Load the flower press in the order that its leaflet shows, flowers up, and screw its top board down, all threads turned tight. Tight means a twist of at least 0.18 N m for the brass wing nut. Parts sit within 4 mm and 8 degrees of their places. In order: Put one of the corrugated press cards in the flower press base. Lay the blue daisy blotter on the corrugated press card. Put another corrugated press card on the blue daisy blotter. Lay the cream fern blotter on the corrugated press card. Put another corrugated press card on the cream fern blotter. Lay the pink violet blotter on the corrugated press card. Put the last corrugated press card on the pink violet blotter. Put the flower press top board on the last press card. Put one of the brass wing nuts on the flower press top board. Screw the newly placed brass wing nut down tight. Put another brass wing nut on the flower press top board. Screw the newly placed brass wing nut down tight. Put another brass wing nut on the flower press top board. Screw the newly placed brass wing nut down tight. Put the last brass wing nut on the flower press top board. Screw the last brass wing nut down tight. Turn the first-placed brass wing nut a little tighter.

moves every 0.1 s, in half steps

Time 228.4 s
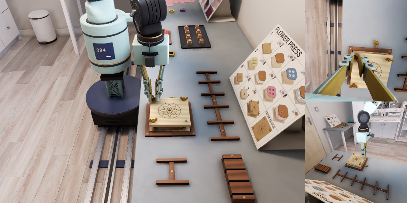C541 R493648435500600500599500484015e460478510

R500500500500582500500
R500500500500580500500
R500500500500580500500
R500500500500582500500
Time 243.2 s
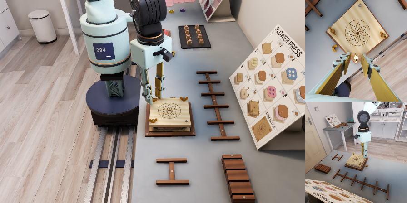C541 R493648435500600500429500430038e460478510

R500500500500418500500
R500500500500418500500
R500500500500418500500
R500500500500420500500
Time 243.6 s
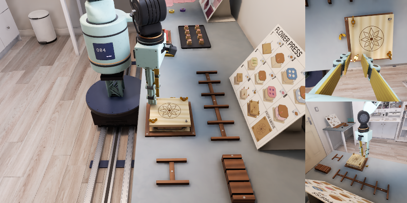C541 R493648435500600500483500401038e460478510

R500500500500420500500
R500500500500418500500
R500500500500418500500
R500500500500420500500
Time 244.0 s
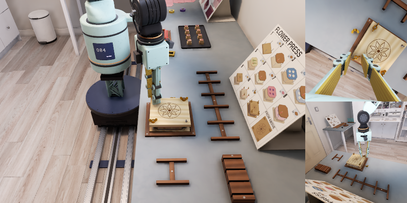C541 R493648435500600500544500410038e460479510

R500500500500418500500
R500500500500418500500
R500500500500420500500
R500500500500418500500
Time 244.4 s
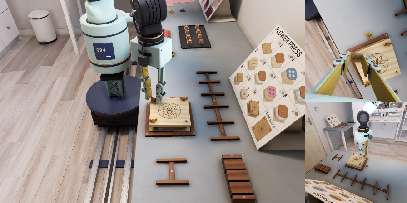C541 R493648435500600500588500453038e461479510

R500500500500418500500
R500500500500418500500
R500500500500420498500
R500500500500438498500
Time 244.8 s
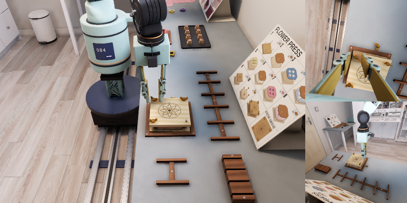C541 R493648435500600500599500512038e460479510

R498500500500470500500
hold
R500500500
hold
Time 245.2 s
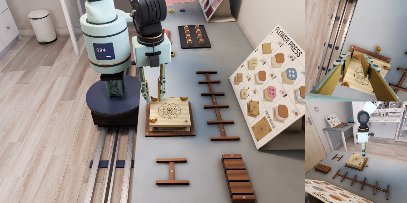C541 R493648435500600500598500519038e460479510

R500500500500502500476
R500500500
R500500500500504500500
hold
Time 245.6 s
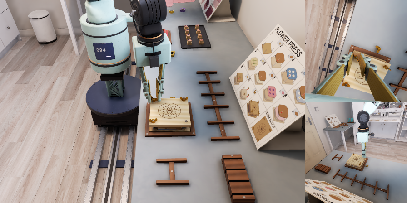C541 R493648435500600500599500517019e460479510

R500500500500522500500
R500500500500554500500
R500500500500576500500
R500500500500580500500
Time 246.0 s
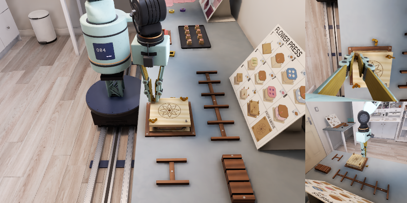C541 R493648435500600500597500475014e460478510

R500500500500580500500
R500500500500582500500
R500500500500582500500
R500500500500580500500
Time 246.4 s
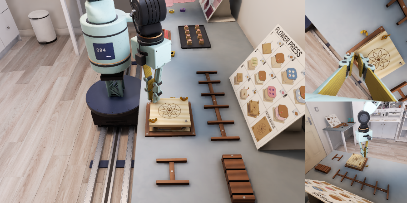C541 R493648435500600500564500423014e460478510

R500500500500580500500
R500500500500580500500
R502500500502580500500
R502500500502580500500
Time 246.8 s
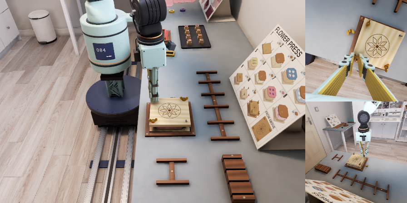C541 R493648435500600500516500401014e460478510

R500500498500582500500
R500498498500582500500
R500500500500580500500
R500500500500580500500
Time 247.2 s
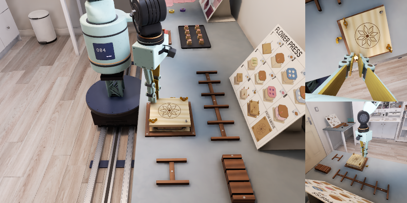C541 R493648435500600500449500414014e460479510

R500500500500580500500
R500500500500580500500
R500500500500580500500
R500500500500580500500
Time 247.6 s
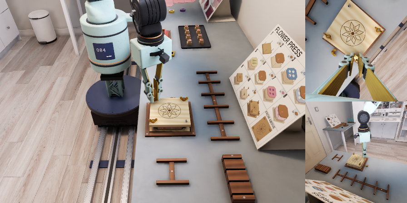C541 R493648435500600500409500459014e460478510

R500500500500582500500
R500500500500582500500
R500500500500580500500
R500500500500580500500
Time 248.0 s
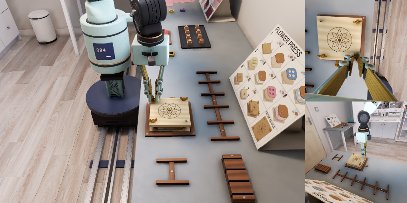C541 R493648435500600500402500520014e460478510

R500500500500580500500
R500500500500580500500
R500500500500582500500
R500500500500580500500
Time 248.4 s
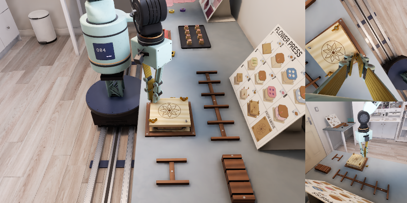C541 R493648435500600500432500573014e461478510

R500500500500580500500
R500500500500580498500
R500500500500582498500
R500498500500582500500
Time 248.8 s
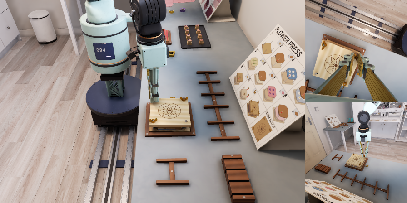C541 R493648435500600500487500599014e460478510

R500498500500580500500
R500500500500580500500
R500500500500580500500
R502500500500580500500
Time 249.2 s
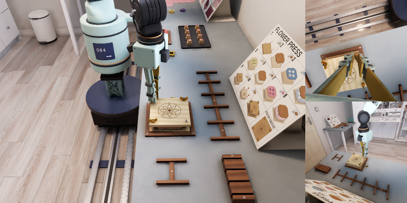C541 R493648435500600500546500589014e460478510

R500500500500582500500
R500500500500580500500
R500500500500556500500
R500500500500524500500
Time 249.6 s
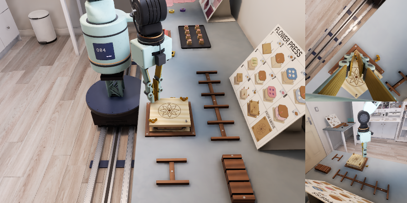C541 R493648435500600500581500558014e461478510

hold
hold
R500500500500464500524
R500500500500430500500
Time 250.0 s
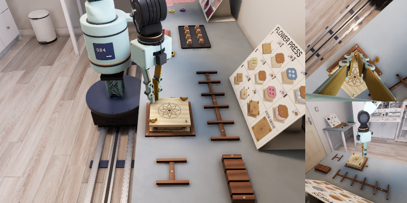C541 R493648435500600500576500564014e461478510

R500500500500416500500
R500500500500416500500
R500500500500418500500
R500500500500420500500
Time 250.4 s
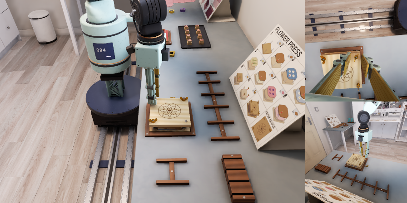C541 R493648435500600500516500599038e460478510

R500500500500418500500
R500500500500418500500
R500500500500418500500
R500500500500420500500
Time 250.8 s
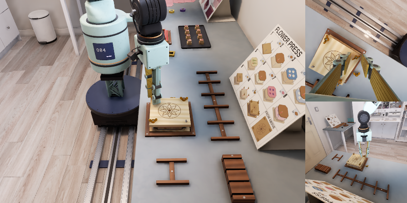C541 R493648435500600500462500592038e460478510

R500500500500420500500
R500500500500418500500
R500500500500418500500
R500500500500418500500
